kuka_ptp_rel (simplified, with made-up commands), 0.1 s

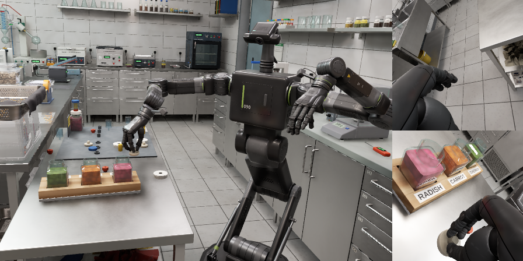R joints 79 59 -83 102 -129 69 -118, 537 -313 109, 0 -2 -100, 98 -22 0, 8, tips 14 33 124, 24 53 126, 6 60 123, -10 43 57, -22 41 52. L joints 74 77 -40 118 86 -87 24, 400 338 305, 0 0 -100, -97 25 0, 96, tips 15 12 123, 21 -106 124, 4 -106 125, -13 -107 122, -28 -104 102. Torso joints 332. Base. Camera 1520 721 585, -78 -57 -26, -60 80 5

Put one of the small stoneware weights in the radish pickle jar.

R: PTP_REL {A1 1.37, A2 -2.97, A3 0.50, A4 -3.63, A5 1.09, A6 0.37, A7 -2.23}
R: GRIP(0.0)
